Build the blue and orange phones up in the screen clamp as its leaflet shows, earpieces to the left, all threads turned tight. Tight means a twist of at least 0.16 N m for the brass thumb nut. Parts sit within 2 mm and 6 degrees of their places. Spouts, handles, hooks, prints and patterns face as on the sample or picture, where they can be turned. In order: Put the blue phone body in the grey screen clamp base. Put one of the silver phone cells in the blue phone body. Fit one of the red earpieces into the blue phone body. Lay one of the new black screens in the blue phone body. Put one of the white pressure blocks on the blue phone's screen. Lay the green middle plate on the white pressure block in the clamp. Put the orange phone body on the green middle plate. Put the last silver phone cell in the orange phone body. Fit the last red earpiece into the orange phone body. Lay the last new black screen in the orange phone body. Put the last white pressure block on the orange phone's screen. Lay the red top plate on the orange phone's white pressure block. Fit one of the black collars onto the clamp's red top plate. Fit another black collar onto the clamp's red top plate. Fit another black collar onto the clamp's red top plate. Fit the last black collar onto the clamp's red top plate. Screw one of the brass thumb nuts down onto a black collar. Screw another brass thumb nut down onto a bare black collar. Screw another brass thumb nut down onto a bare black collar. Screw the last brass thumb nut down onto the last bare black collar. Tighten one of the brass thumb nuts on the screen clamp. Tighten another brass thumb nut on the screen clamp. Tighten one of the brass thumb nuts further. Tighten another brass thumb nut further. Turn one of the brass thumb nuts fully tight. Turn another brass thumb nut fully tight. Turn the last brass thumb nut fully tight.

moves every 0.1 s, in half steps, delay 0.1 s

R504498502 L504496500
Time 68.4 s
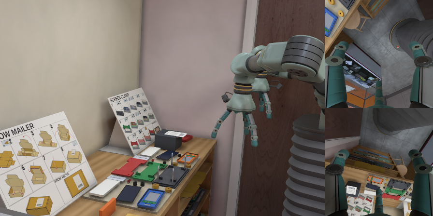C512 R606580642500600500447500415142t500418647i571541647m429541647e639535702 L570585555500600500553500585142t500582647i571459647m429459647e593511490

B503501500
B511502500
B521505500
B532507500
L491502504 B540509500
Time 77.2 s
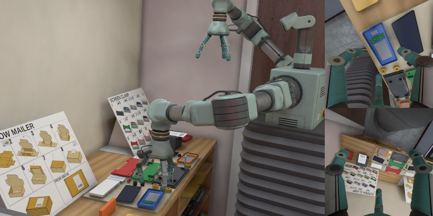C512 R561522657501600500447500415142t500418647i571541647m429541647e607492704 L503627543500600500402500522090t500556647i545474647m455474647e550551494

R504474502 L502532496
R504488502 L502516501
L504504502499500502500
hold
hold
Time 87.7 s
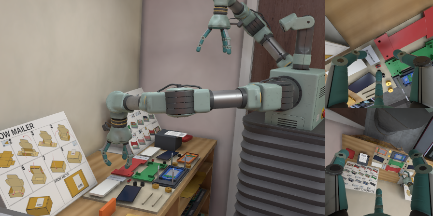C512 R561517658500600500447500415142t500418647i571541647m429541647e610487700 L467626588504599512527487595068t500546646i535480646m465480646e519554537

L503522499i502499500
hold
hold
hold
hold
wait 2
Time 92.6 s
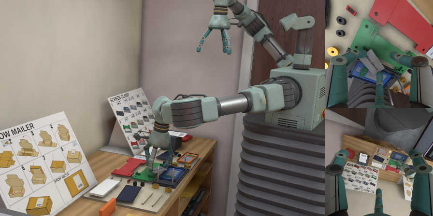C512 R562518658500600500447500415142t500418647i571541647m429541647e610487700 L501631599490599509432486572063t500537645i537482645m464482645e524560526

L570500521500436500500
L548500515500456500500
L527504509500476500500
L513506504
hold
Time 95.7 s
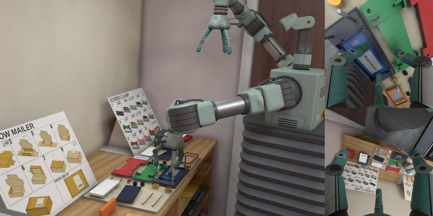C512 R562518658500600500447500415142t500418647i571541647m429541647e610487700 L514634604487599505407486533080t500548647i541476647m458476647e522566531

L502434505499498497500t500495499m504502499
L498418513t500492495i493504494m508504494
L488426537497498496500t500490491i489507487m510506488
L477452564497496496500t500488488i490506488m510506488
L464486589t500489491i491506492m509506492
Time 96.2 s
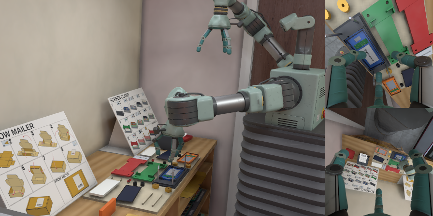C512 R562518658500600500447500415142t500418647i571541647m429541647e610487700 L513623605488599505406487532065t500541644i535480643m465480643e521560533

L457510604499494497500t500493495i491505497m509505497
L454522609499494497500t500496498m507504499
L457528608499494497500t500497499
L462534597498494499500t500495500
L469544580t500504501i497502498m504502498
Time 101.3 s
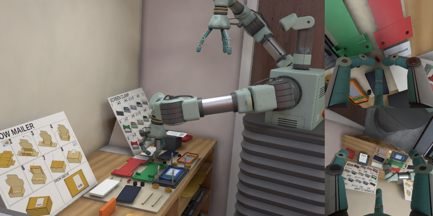C512 R562518658500600500447500415142t500418647i571541647m429541647e610487700 L498635639492600502402491518019t500518633i515491633m485491633e516569569

hold
hold
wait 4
L504498502t500505500i504498500m496498500
L504500502
hold
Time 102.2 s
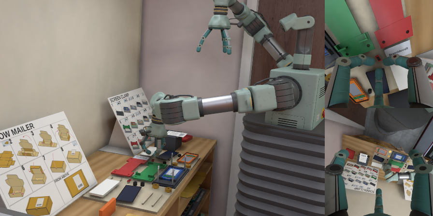C512 R562518658500600500447500415142t500418647i571541647m429541647e610487700 L498635639492600502402492518023t500520633i517490633m483490633e516569569

L502500501i502499500m498499500
hold
hold
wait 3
L496504503499500502500
L489512504
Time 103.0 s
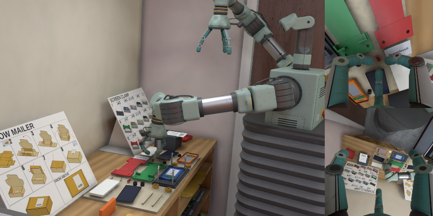C512 R562518658500600500447500415142t500418647i571541647m429541647e610487700 L498635640492600502402492518029t500523633i520489633m480489633e516569569

L487520503
L490522502
L496518500
L500512500
hold
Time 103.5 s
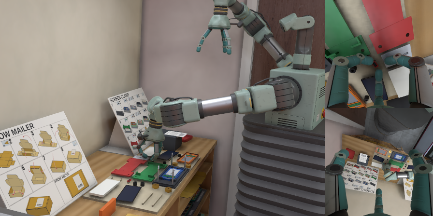C512 R562518658500600500447500415142t500418647i571541647m429541647e610487700 L496640640491600501402491518029t500523633i520489633m480489633e516571571

hold
L503498499
Lt500498499i499500499m501500499
Lt500497499i497501499m503501499
Lt500496500i497502500m503502500
Lt500499499i499501499m501501499
Lt500499499i498501499m501501499
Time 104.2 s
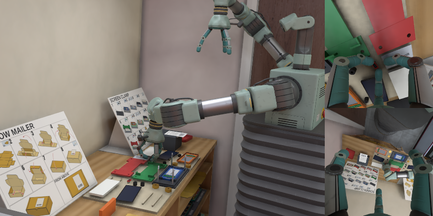C512 R562518658500600500447500415142t500418647i571541647m429541647e610487700 L496641640491600501402491518024t500520632i518490632m483490632e516572571

Lt500501500i499500500m501500500
Lt500499500i498501500m502501500
hold
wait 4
L504494502
L504490502
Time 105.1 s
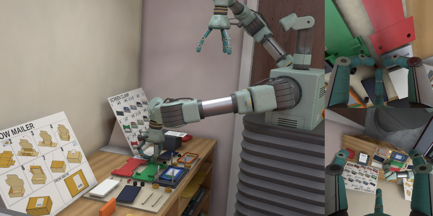C512 R562518658500600500447500415142t500418647i571541647m429541647e610487700 L496641640491600501402491518021t500518632i516491632m484491632e516572571

L506482501
L510476498
L513472497
L517472497
L514478498
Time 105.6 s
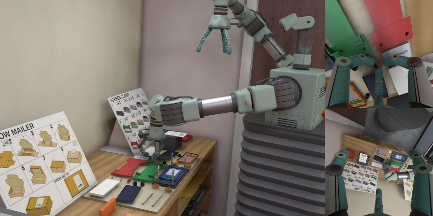C512 R562518658500600500447500415142t500418647i571541647m429541647e610487700 L497637640491600501402491518021t500518632i517491632m484491632e516570570

L512486499
hold
L504496500
hold
hold
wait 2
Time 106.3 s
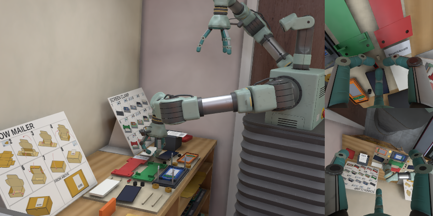C512 R562518658500600500447500415142t500418647i571541647m429541647e610487700 L498635640491600501402491518021t500518632i517491632m484491632e516568570

hold
L506494487500490500500
L512492472500478500500
L518488446500460500500
L522484424502444501500
L527480406502430501500
L529478398500424500500e513510415
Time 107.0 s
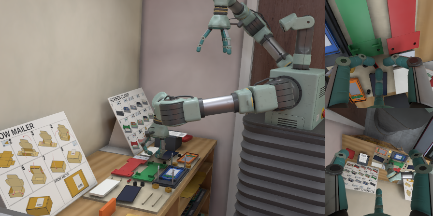C512 R562518658500600500447500415142t500418647i571541647m429541647e610487700 L501633631491600500400491496021t500518632i517491632m484491632e516569562

L531478397500422500500
L530478396500422500500
L530480396500422500500
L529478398500422500500
L530478399499420497500
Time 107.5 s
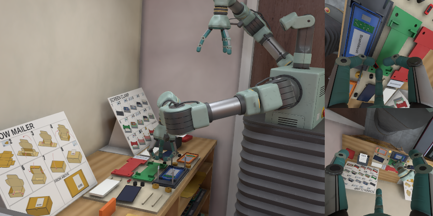C512 R562518658500600500447500415142t500418647i571541647m429541647e610487700 L506629610492600496417491445021t500518632i517491632m484491632e520570540

L530484401499422497500
L526500412500434500500
L521520432500450500500
L513540462500470500500
L505550485
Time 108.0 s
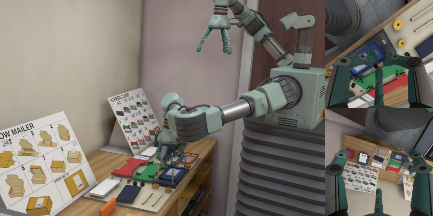C512 R562517657500600500447500415142t500418647i571541647m429541647e610487700 L513628586496600492465491407021t500518632i517491632m484491632e528569522

L503540499
L504522502
L504506502
hold
L503498499
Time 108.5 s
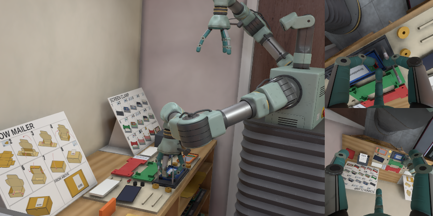C512 R561518658500600500447500415142t500418647i571541647m429541647e610487701 L513636584497600492470491405021t500518632i517491632m484491632e530573520

hold
hold
hold
hold
L502498501
L502502501
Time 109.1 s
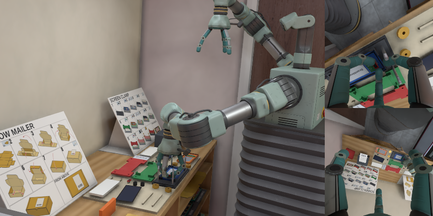C512 R562518658500600500447500415142t500418647i571541647m429541647e610487700 L513636584497600492470491405021t500518632i517491632m484491632e530573520

L502506501
L503508499
L503506499
L503506499
hold
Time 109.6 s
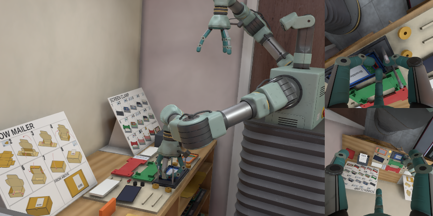C512 R562518658500600500447500415142t500418647i571541647m429541647e610487700 L513638584497600492470491405021t500518632i517491632m484491632e530574520

L502502501
hold
hold
Lt500501501i500499500m500499500
Lt500503500i502498500m498499500
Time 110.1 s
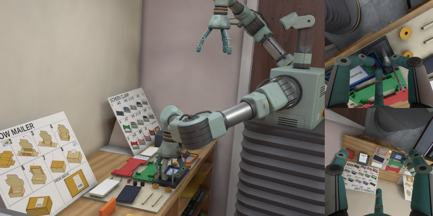C512 R562518658500600500447500415142t500418647i571541647m429541647e610487700 L513639584497600492470491405021t500518632i517491632m484491632e530574520

Lt500504501i503498501m497498501
hold
Li502499500
Lt500503500i503499500m497498500
L504494502t500502500i502499500
L504492502t500503500i503498500m497498500
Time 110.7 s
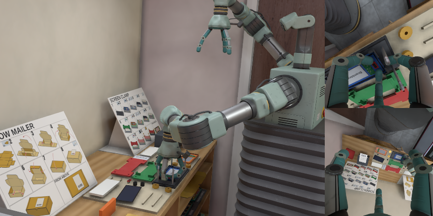C512 R562518658500600500447500415142t500418647i571541647m429541647e610487700 L513639584497600492470491405031t500524633i520489633m480488633e530574520

L502490501t500508500i507496500m493496500
L503490499
hold
hold
hold
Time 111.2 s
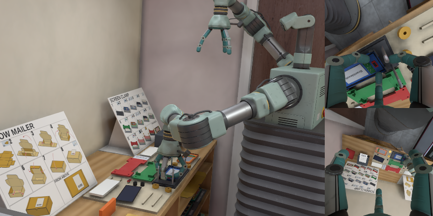C512 R562518658500600500447500415142t500418647i571541647m429541647e610487700 L513638584497600492470491405047t500532633i527484633m473484633e530574520

Lt500497500i496502500m504502500
Lt500495500i495502500
L502498501t500496500i495502500m504503500
L502500501t500495500i495503500m504503500
L503502499t500495500m504503500
L503504499t500494497i494504496m507504496
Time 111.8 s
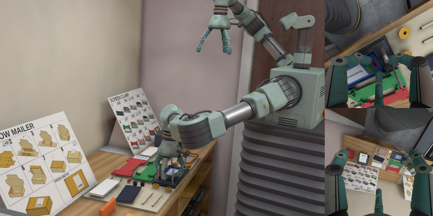C512 R562518658500600500447500415142t500418647i571541647m429541647e610487700 L513638584497600492470491405037t500527633i522487633m477487633e530574520

Lt500498500i499501500m502501500
Lt500497498i493504497m506503497
Lt500493496i488507493m512506493
Lt500500501i502499501m499499501
Lt500503503
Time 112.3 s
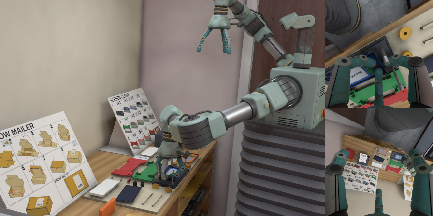C512 R562518658500600500447500415142t500418647i571541647m429541647e610487700 L513639584497600492470491405014t500518629i511494628m488493628e531574520

Lt500500503i504498505m496498505
Lt500499500i498501501m501501501
Lt500497500i498501501m502501501
Lt500497499i498501499m502501499
hold
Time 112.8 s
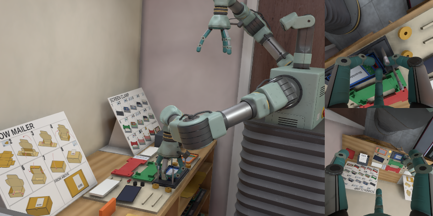C512 R562518658500600500447500415142t500418647i571541647m429541647e610487700 L513639584497600492470491405022t500519632i516491633m484491632e531574520

L504498502500504500500t500500501i499500500m501500500
L504498502500508500500
Lt500501501
L504496502t500505500i503497500m497498500
Lm496497500
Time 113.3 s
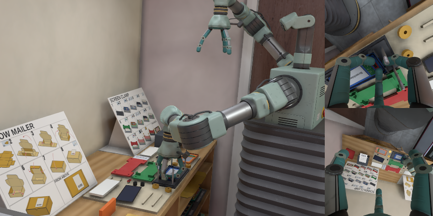C512 R562518658500600500447500415142t500418647i571541647m429541647e610487700 L513639584497600492467492406021t500518633i516491633m484491633e530574520

L504494502m497498500
L502492501t500503500i503498500m497498500
L503492499t500503500i503499500m497499500
L503492499t500509500i508496500m492496500
L503492499m493496500
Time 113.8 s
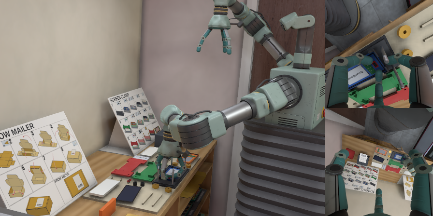C512 R562518658500600500447500415142t500418647i571541647m429541647e610487700 L513638584497600492467492406032t500524633i520488633m479488633e530574520

L502492501
hold
L504496502
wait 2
L503482499
L503464499t500501502i504497505m496498505
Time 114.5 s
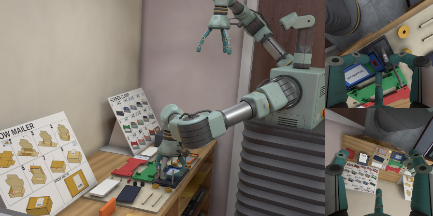C512 R562518658500600500447500415142t500418647i571541647m429541647e610487700 L513637584497600492467492406048t500532633i527484633m472484633e530573520

L501430498t500505507i508496509m493496509
L496410494503500499500t500507509
L479412474505498498500
L460436451505494498500t500503503
L440470428505492498500
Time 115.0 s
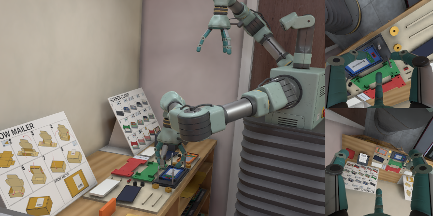C512 R562518658500600500447500415142t500418647i571541647m429541647e610487700 L512623582497600494467493406063t500539641i535480642m465480642e530566518

L427496414505490498500
L421512407505490498500
L419516408505490498500
L419514408504490500500t500501500
L420516409504490500500
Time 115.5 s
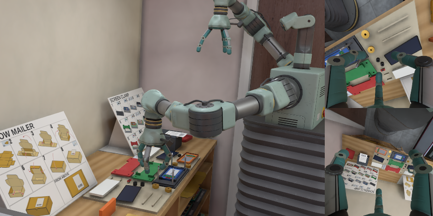C512 R562518657500600500447500415142t500418647i571541647m429541647e610487700 L497621566500600498473498404064t500540642i535480642m465480642e536561508

L427520414502490501500
L436526423501490503500
L458536450499494502500
L479542474
L496534494
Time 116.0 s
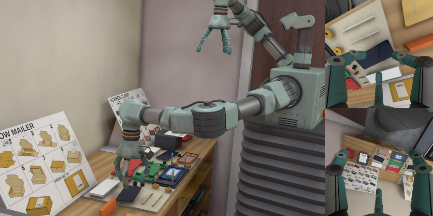C512 R562518658500600500447500415142t500418647i571541647m429541647e610487701 L479628545500600500481500402065t500540642i535480642m465480642e538561506

L502518501
L504504502
hold
hold
hold
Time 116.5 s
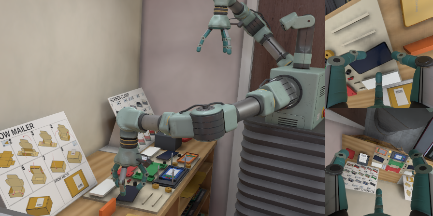C512 R562518658500600500447500415142t500418647i571541647m429541647e610487701 L478633544500600500481500402065t500540642i535480642m465480642e537563507

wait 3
L504506502
L504516502
L504524502
L504522500
L504516500
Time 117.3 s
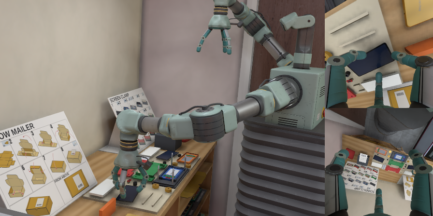C512 R562518658500600500447500415142t500418647i571541647m429541647e610487701 L478636544500600500481500402065t500540642i535480642m465480642e537565507

L504508500
L502502501
hold
hold
Lt500498498i497502496m503501496
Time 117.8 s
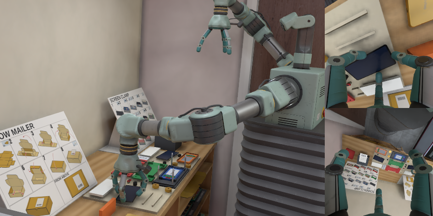C512 R562518658500600500447500415142t500418647i571541647m429541647e610487701 L478639544500600500481500402065t500540642i535480642m465480642e537566508

Lt500496498i497501499m503501499
Lt500496498i496502499m504502499
hold
Li495502499
Lt500499500
hold
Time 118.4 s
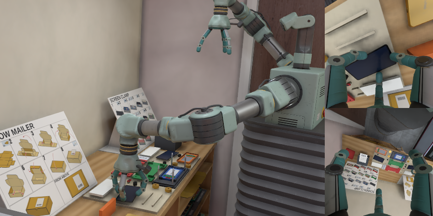C512 R562518658500600500447500415142t500418647i571541647m429541647e610487701 L478639544500600500481500402060t500536640i534482641m466482641e537566508

hold
L504494500
L504490500i496501499
L504482502
L502474501
L502470501
L504472500
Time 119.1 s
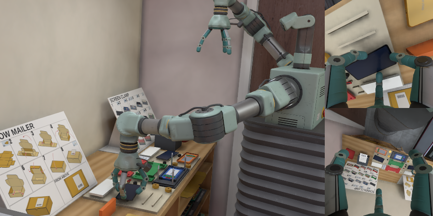C512 R562518658500600500447500415142t500418647i571541647m429541647e610487701 L478637545500600500481500402059t500535640i534482641m466482641e537565507

L504478500
L504486500
L502492501
hold
hold
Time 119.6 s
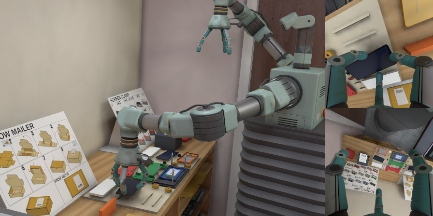C512 R562518658500600500447500415142t500418647i571541647m429541647e610487701 L478633544500600500481500402059t500535640i534482641m466482641e538563507

hold
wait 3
L507482504
L513466511
L527448531500502500500
L545442554500504500500
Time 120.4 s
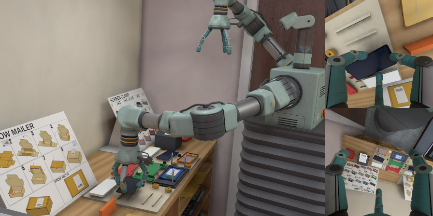C512 R561518658500600500447500415142t500418647i571541647m429541647e610487701 L479631545500600500481500402059t500535640i534482641m466482641e538562507

L561448571500506500500
L569460581500506500500
L573472586500508500500
L572476588500508500500
L572480588500508500500
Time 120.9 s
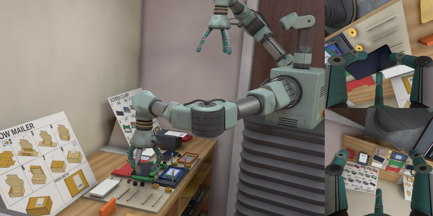C512 R562518658500600500447500415142t500418647i571541647m429541647e610487701 L491621561499600500477499403059t500535640i534482641m466482641e537561507

L574482589501508498500e472512538
L574484589500508500500e469514545
L572488588500508500500e467514548
L568502583500508500500
L562518573501506498500
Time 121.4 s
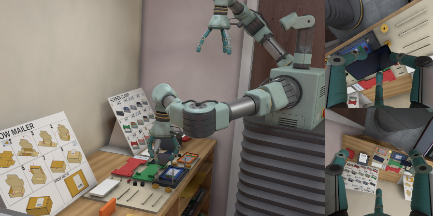C512 R562518658500600500447500415142t500418647i571541647m429541647e610487700 L507617581499600499471499404059t500535640i534482641m466482641e531563515

L546542552501504498500
L529562532
L513568513500502500500
L507562504
L503540499
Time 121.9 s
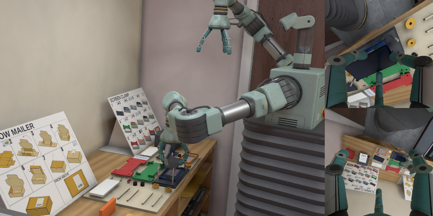C512 R562518658500600500447500415142t500418647i571541647m429541647e610487700 L516628592500600499468499405059t500535640i534482641m466482641e528571523

L503522499
L502506501
hold
hold
hold
